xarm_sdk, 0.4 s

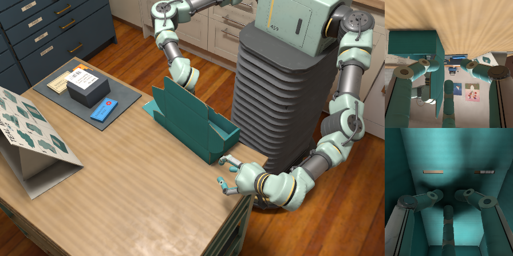R 524 -78 18, 0 0 -100, -86 50 0, 24, tips 0 -20 147, 17 10 147, -18 9 147. L 629 200 130, -4 -84 -55, 88 24 -42, 40, tips 0 30 147, 23 -13 146, -23 -14 147. Base. Camera 1103 551 1031, -44 -46 -77, -71 70 -1
right.set_servo_cartesian([524.1, -78.1, 18.1, -179.8, 0.3, -120.2])
right.set_gripper_position(143)
right.move_thumb(0.0, -19.8, 147.2)
right.move_index(16.6, 10.5, 147.0)
right.move_middle(-18.2, 9.2, 147.1)
left.set_servo_cartesian([628.9, 199.9, 130.4, -142.6, 46.4, 134.1])
left.set_gripper_position(237)
left.move_thumb(0.0, 30.2, 146.8)
left.move_index(23.1, -13.5, 146.5)
left.move_middle(-22.8, -13.5, 146.9)
base.move(0.0, 0.0, 0.0)

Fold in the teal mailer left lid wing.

right.set_servo_cartesian([522.3, -80.1, 6.8, -180.1, -0.1, -120.3])
right.set_gripper_position(163)
right.move_thumb(0.0, -18.8, 146.2)
right.move_index(22.7, 9.5, 148.9)
right.move_middle(-19.2, 8.2, 147.0)
left.set_servo_cartesian([642.4, 163.3, 133.9, -144.3, 45.1, 133.0])
left.set_gripper_position(151)
left.move_thumb(0.0, 26.2, 146.5)
left.move_index(22.6, -13.1, 147.0)
left.move_middle(-23.3, -13.0, 146.8)
